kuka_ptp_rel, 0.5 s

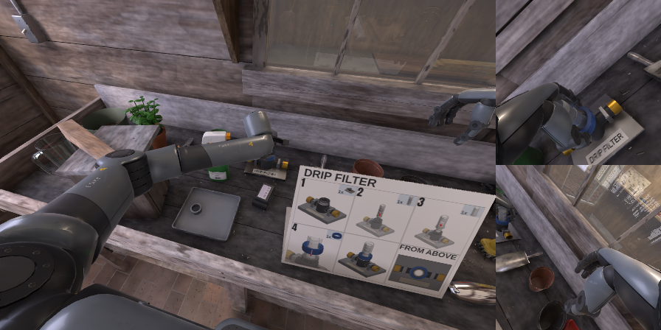R joints 53 77 -35 95 85 -68 7, 654 -348 323, 1 0 -100, 93 37 1, 55, tips 17 11 124, 27 83 125, 6 83 125, -16 83 121. L joints 55 39 -64 83 36 -59 58, 699 102 88, 0 0 -100, -100 7 0, 48, tips 17 -15 124, 27 -80 125, 6 -79 125, -15 -72 121. Torso joints 735. Base. Head 16 47. Camera 128 22 629, 65 19 -73, 28 -96 0

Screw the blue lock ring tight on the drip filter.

R: PTP_REL {A1 0.19, A2 -0.20, A3 -0.13, A4 -0.10, A5 -0.16, A6 -0.10, A7 0.08}
R: GRIP(55.8)
L: PTP_REL {A1 6.61, A2 1.04, A3 1.15, A4 -12.32, A5 47.01, A6 8.89, A7 -73.36}
L: GRIP(33.3)
SET_base({forward 0.0, left 0.0, turn_left -0.05})
